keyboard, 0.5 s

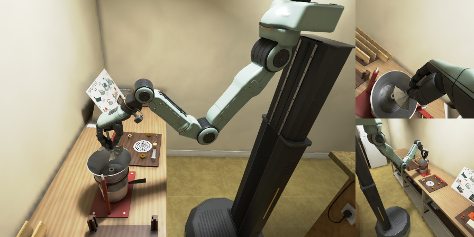R -231 531 630, -5 100 2, -99 -5 -10, 2, tips 20 45 148, 31 70 150, 8 63 148, -14 52 68. Base. Camera 809, 4 53 85, 100 -7 0

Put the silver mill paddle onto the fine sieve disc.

> a1 f54 s22 l1 x2
